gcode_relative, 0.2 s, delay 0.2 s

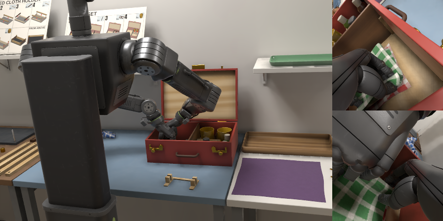R 511 -102 834, -1 10 -99, -3 99 10, 9, tips 13 28 104, 19 49 106, 6 50 105, -8 35 52, -18 33 47. L 424 -114 833, -1 17 -99, -2 98 17, 8, tips 12 -28 104, 19 -48 107, 5 -50 105, -8 -34 52, -18 -33 47. Base. Camera -986 -622 1468, 90 32 -29, 30 -95 -8

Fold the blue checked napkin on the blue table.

T1 G91 G1 X0.1 Y0.1 Z0.5 A0.0 B0.0 C0.0 S22.1
T1 M100 (index) 0.3 -1.0 -0.2
T2 G91 G1 X0.0 Y0.0 Z0.0 A0.0 B0.0 C0.0 S21.9
T2 M100 (index) -0.3 2.9 -0.5
T2 M100 (middle) -0.3 1.0 0.2
T2 M100 (ring) 0.0 0.2 1.1
